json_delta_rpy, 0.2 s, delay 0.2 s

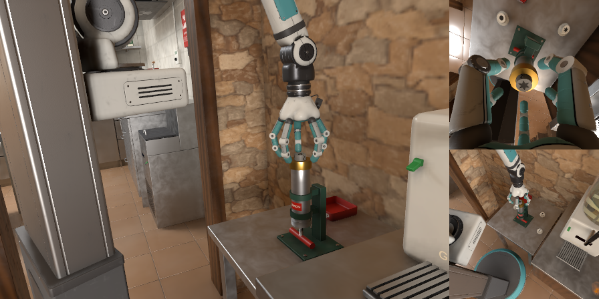R 451 -174 995, 0 0 -100, -77 -64 1, 87, tips 0 -52 147, 48 -16 146, 30 41 147, -30 42 147, -48 -16 146. Base. Camera -219 -647 1224, 63 73 -25, 74 -67 -8

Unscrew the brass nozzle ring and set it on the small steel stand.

{"arm": {"position": {"x": -0.2, "y": -0.3, "z": -8.0}, "rotation": {"roll": 0.3, "pitch": -0.3, "yaw": -15.5}}}
